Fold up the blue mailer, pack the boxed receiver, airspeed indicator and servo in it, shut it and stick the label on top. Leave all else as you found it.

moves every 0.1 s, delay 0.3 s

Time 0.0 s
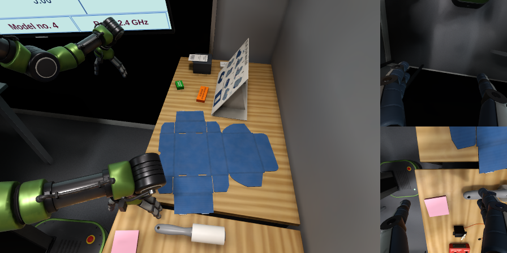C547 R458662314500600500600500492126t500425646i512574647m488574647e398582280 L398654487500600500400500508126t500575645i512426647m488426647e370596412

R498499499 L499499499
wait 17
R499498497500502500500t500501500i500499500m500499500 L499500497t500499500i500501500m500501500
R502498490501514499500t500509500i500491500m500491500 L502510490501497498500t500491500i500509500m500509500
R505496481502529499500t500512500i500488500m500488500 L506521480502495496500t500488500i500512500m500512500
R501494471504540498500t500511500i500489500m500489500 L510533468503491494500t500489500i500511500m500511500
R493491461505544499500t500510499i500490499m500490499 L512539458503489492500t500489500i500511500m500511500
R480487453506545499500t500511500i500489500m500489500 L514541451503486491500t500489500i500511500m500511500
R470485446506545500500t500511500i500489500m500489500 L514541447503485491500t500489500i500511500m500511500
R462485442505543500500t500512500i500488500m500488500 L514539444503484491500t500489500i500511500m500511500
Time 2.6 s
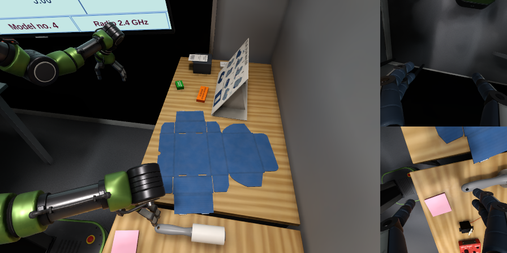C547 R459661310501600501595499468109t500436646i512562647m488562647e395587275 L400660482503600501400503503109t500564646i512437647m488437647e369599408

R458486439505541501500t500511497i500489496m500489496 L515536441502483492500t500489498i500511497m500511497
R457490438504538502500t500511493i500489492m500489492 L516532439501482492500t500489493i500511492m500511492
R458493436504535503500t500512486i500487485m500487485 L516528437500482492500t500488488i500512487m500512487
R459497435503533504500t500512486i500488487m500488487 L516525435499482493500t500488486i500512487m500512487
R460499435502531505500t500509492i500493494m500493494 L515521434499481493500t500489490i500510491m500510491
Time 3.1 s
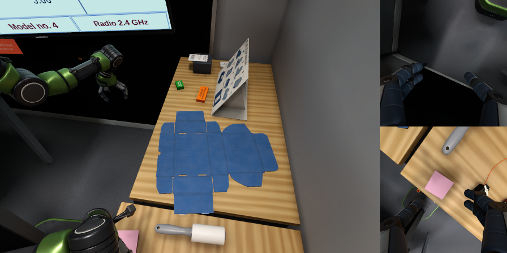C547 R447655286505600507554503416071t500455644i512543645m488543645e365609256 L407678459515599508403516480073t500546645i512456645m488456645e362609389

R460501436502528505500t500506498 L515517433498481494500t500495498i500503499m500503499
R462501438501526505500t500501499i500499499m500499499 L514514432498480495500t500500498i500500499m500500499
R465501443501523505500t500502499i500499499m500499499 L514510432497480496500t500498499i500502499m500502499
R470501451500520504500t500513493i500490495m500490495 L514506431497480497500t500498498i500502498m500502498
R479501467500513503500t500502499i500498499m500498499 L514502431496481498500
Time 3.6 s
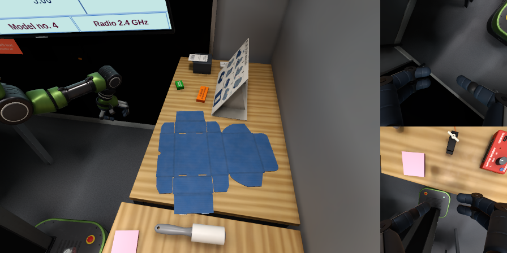C547 R432654263503599510516509402044t500469631i512530632m488530632e348614251 L413687435521597512412524458043t500531631i512470632m488470632e355613377

Rt500498500 L513498431495481499500
L513495431494481501500
Ri500502501m500502501 L512491431493481502500
L512488432493482503500
Ri500501500m500501500 L511484433492482504500
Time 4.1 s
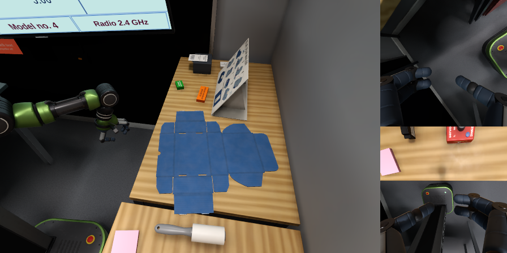C547 R421655245501599511490511401037t500473629i512526630m488526630e338615250 L419689404520597514430524433041t500529630i512472631m488472631e346615366

R499499500 L511481433492482504500
L510479433491482505500
L510478434491483505500
L510477434490483505500
L510476435490483505500
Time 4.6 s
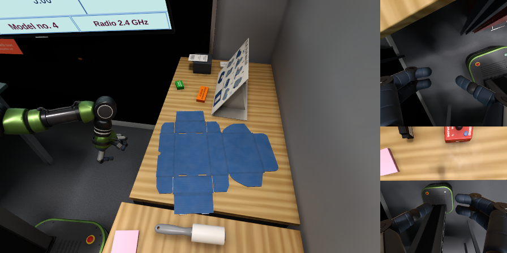C547 R421655245501599510490510401040t500471629i512528631m488528631e338615250 L423685380512599510447515417041t500529630i512472631m488472631e343615364

L509475435490482505500
L509475436490483505500
L508476437491483504500
L508479443492484503500
L506482451493486502500
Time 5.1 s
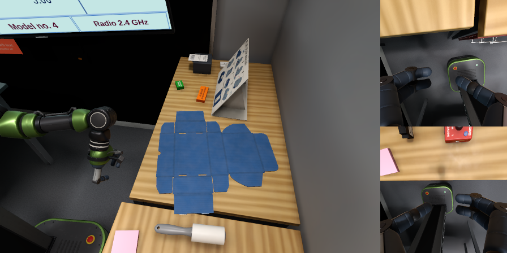C547 R421655245501599510490510401040t500471629i512528631m488528631e338615250 L427675350502600499471500404041t500529630i512472631m488472631e344615363

L505488467495491501500
hold
L501497494
hold
hold
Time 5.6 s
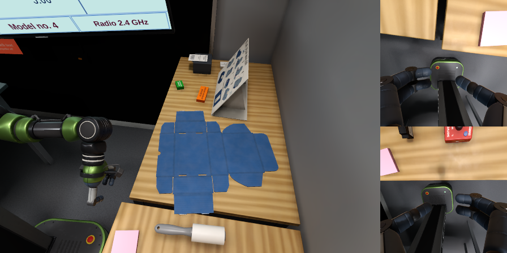C547 R421655245501599510490510401040t500471629i512528631m488528631e338615250 L429668329499600491489491401041t500529630i512472631m488472631e345615362

hold
hold
hold
R498499500
L499499501
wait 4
B503504501
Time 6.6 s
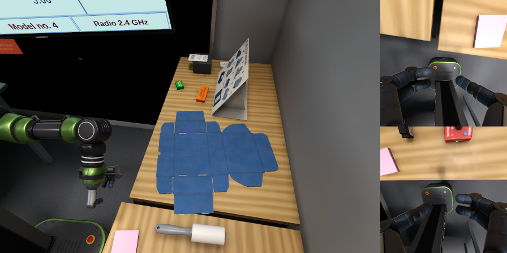C547 R420655245501599510490510401040t500471629i512528631m488528631e338615250 L429667329499599490490490401041t500529630i512472631m488472631e345615362

B507512503
B512522504
B517530506
L501501505 B521538508
B525545509
B528551510
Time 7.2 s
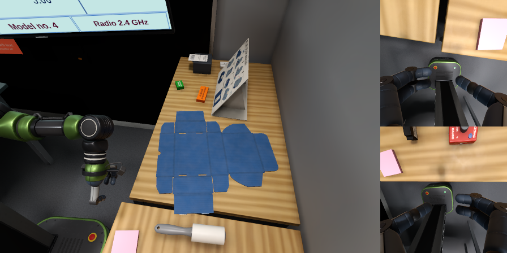C547 R424655251501599511491511401040t500471629i512528631m488528631e344615258 L432667335500600490491490401041t500529630i512472631m488472631e350615370

B531555511
B532558512
B533560512
B534561513
B534560513
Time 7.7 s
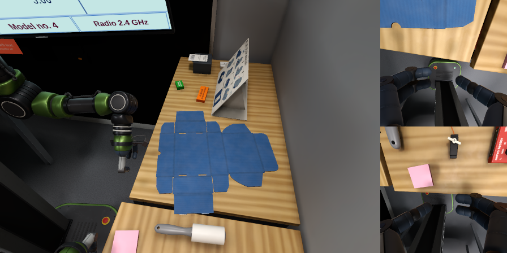C547 R441655277500599510494510401040t500471629i512528631m488528631e358615279 L446667361500599490494490401041t500529630i512472631m488472631e361615391

B532558512
B530555511
B528550510
B525544509
B521537508
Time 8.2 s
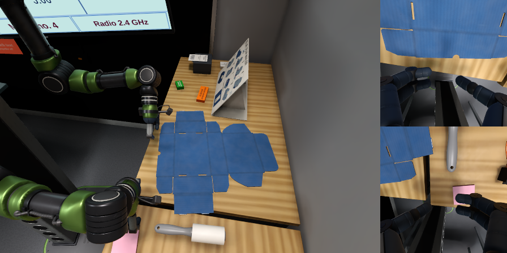C547 R464655318499599510499510401040t500471629i512528631m488528631e383615318 L465668402500599489499489401041t500529630i512472631m488472631e380615430

B516529506
B511521504
B507512502
hold
hold
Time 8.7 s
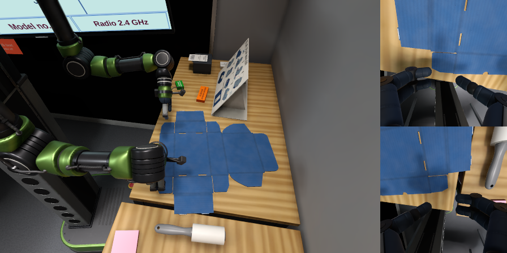C547 R477655342499600510502510401040t500471629i512528631m488528631e394615337 L475668426500599489502489401041t500529630i512472631m488472631e388615449

hold
hold
hold
hold
R499515500 L499510499
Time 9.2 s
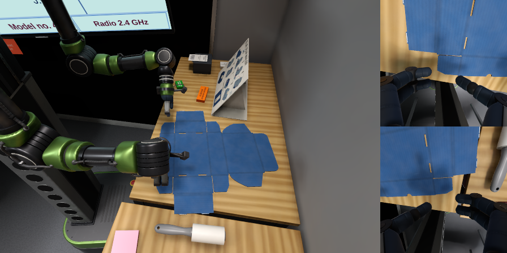C547 R478655343499599510502510401040t500471629i512528631m488528631e395615338 L476667427501599490502490401041t500529630i512472631m488472631e389615450

R498532497 L498521495
R498550494 L497532493
R498560493 L497536492500499500500
R499561494500500499500 L498536494
R499557496 L499533497
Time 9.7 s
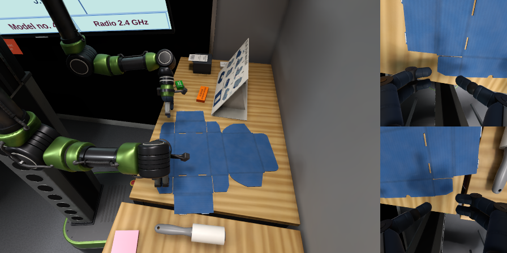C547 R478659343499599510502510401040t500471629i512528631m488528631e395615338 L476670427500599490502490401041t500529630i512472631m488472631e389615450

R499545498 L499527500
R498534500 L499521501
R498520500 L498513500
R499510500
hold
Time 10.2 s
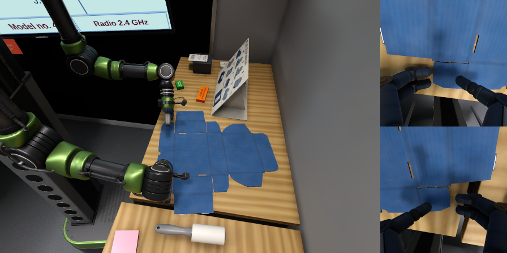C547 R478682341499599511502511401040t500471629i512528631m488528631e395615338 L476684425500599490503490401041t500529630i512472631m488472631e390615450

hold
Li500500501m500500501
Ri500501502m500501502
R499501504 L499502497m500500502
R499500510 L499501493
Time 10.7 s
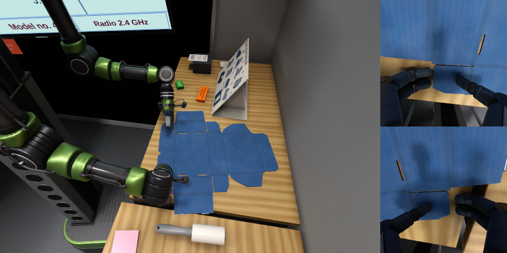C547 R477687341500600510502510401039t500471629i512527630m488527629e396615338 L476687425501599490503490401040t500529630i512472630m488472630e391615450

R499499513i500501502m500501502 L499500490i500500502
R499500513 L499500489
R499500510i500501501m500501501 L499500491
R498500507m500500501
R498500505 L499500495i500503500
R498499503i500496500m500496500 L498499497m500505500
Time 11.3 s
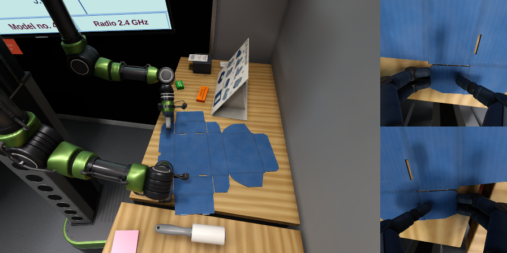C547 R478686344500600509502509400043t500471629i512531631m488531631e395615338 L476686422501600490503490400043t500529630i512469631m488469631e391615450

R498497502i500494499m500494499 L498497497i500506499
R498495502i500493499m500493499 L498495498i500507499m500507499
R498491503m500492498 L498491497
R498485504i500492498m500492498 L499485496i500508498m500508498
R498480507i500491497m500491497 L499481494i500509497m500509497
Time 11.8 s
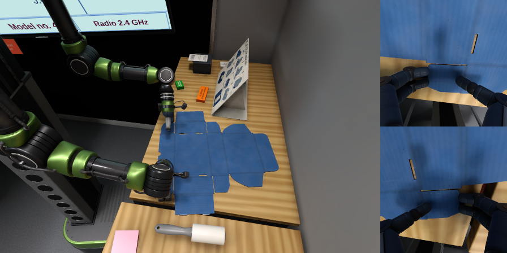C547 R478685345500600510502510400045t500471629i512532632m488533632e395615339 L476685422500600490503490401044t500529630i512468632m488468632e390615450

R498477510m500490497 L499478491
R498477514i500490497m500489497 L499477487i500510496m500510496
R498477518i500489497m500489497 L499476482i500511496m500511496
R498478522503499501500i500489497m500488497 L499477478497501500500
R497480526507499501500i500489497m500488497 L500480474493500500500i500510497m500510497
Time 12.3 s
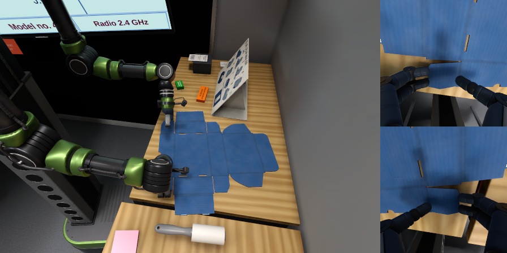C547 R478679346500600510502510400044t500471629i512532632m488532632e394615339 L476679421501600490503490401044t500529630i512468632m488468632e390615450

R497484530511498501500i500490498 L500484471490498500500
R496488532513494501500 L501488469488494500500i500505500m500505500
R495492532513491501500i500498501m500498501 L502492468487491499500i500501502m500502502
R495496532513488502500i500502502m500502502 L503495468486489499500i500498503m500499503
R494499531513488502500i500504503m500504503 L502500469486488498500i500496503m500497503
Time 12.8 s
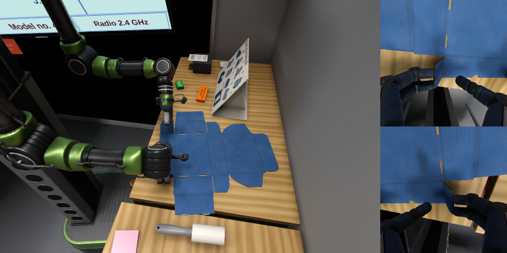C547 R477670356499598518504518402032t500471629i512520627m488520627e393615339 L476670411501598483505483402033t500529630i512479627m488479627e389615449

R494503529513487502500i500505502m500507502 L502504471487487498500i500495503m500495503
R495510524513490502500i500505502 L501511476487489497500i500495502m500495503
R497517517513493503500i500505502m500505501 L500518483487493497500i500496500m500494502
R498522512512497503500i500505502 L500522489488497497500i500497500m500494502
R499523509510499503500i500505501 L500522491491499497500m500495501
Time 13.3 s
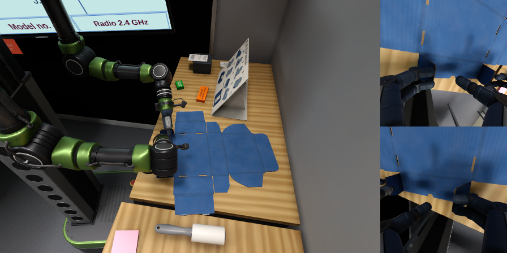C547 R476670368494594532518533407036t500471629i512524630m488524630e396615339 L478670399506594467518467407036t500529630i512476631m488477630e387616450

R500520508i500504501 L500519492493500498500i500499500
R499517506 L499517494
R498512504502500500500 L499512496m500498500
Ri500501500 L499507498
R499503501
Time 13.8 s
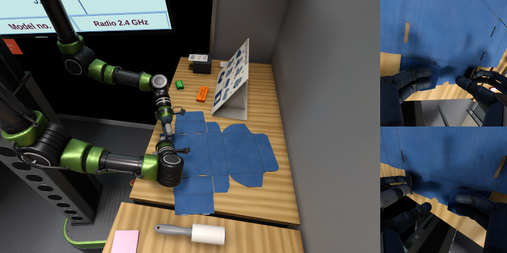C547 R475678373489589545521546414040t500471629i512529631m488528631e402615339 L478678394510589455521454414040t500529630i512472631m488471631e386616450

Lm500499500
hold
Ri500499500 Lm500500499
hold
hold
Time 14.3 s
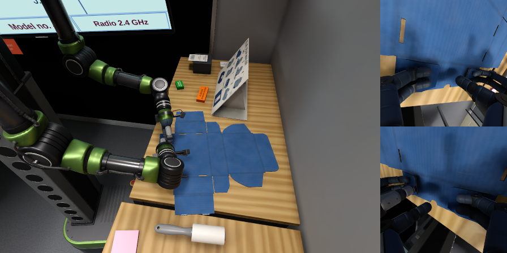C547 R475680373489588546521547414041t500471629i512529631m488528631e403614339 L478680393511588454520453414041t500529630i512472631m488471631e387615450

Lm500501500
L499500499
hold
hold
hold
R500492494495503495500t500504501i500495500m500496500 L498492505507502497500t500496500i500504500m500504501
